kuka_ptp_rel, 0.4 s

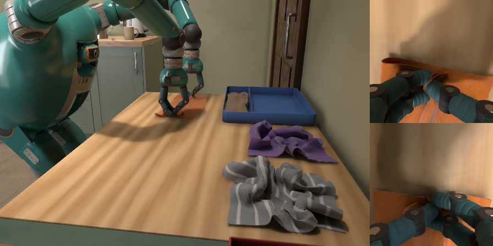R joints 133 55 -118 104 106 -56 -114, 499 -133 19, -1 0 -100, -100 0 1, 0, tips 0 -2 141, 12 9 146, -12 -1 142. L joints 128 51 -110 97 105 -62 -115, 519 108 20, -2 0 -100, 100 0 -2, 0, tips 0 3 141, 12 -8 145, -12 -7 145. Torso joints 371. Base. Camera 702 -1106 318, -16 93 -32, 99 17 -1

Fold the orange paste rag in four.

R: PTP_REL {A1 -1.19, A2 -0.49, A3 0.67, A4 -2.42, A5 1.82, A6 -0.86, A7 -2.53}
R: GRIP(17.1)
R: SET_thumb({thumb_x 0.0, thumb_y -32.9, thumb_z 13.9})
R: SET_index({index_x 0.0, index_y 27.1, index_z 9.7})
R: SET_middle({middle_x 0.0, middle_y 24.7, middle_z 8.6})
L: PTP_REL {A1 -0.75, A2 -0.96, A3 0.05, A4 -2.96, A5 2.27, A6 -0.80, A7 -2.83}
L: GRIP(7.9)
L: SET_thumb({thumb_x 0.0, thumb_y 26.2, thumb_z 12.3})
L: SET_index({index_x 0.0, index_y -21.4, index_z 8.4})
L: SET_middle({middle_x 0.0, middle_y -22.2, middle_z 8.3})
SET_torso({t1 0.9})
